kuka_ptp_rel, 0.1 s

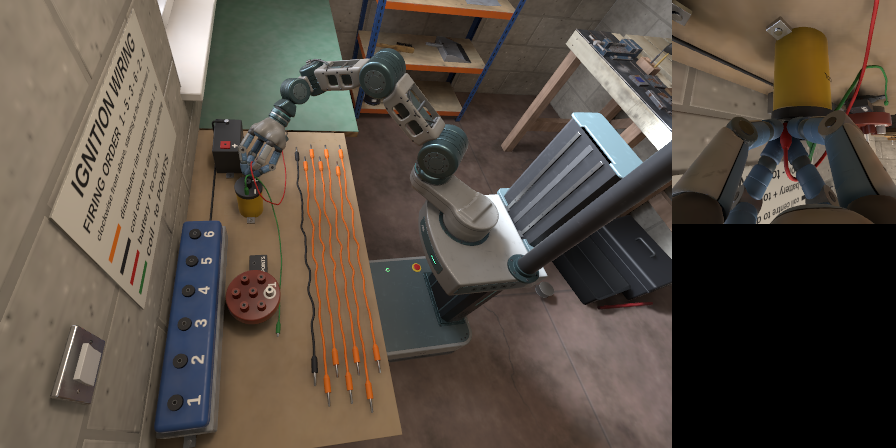R joints 55 -16 52 75 -65 26 -87, 686 -204 958, 54 60 -58, -26 78 57, 7, tips 0 -14 161, 18 0 158, 0 11 158, -9 0 157. Torso joints 580. Base. Camera 638 478 1715, -20 -53 -83, -98 15 14

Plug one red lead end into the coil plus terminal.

PTP_REL {A1 -0.39, A2 0.08, A3 -1.18, A4 0.00, A5 0.66, A6 1.24, A7 1.80}
GRIP(0.0)
SET_middle({middle_x 0.0, middle_y 6.1, middle_z 3.1})
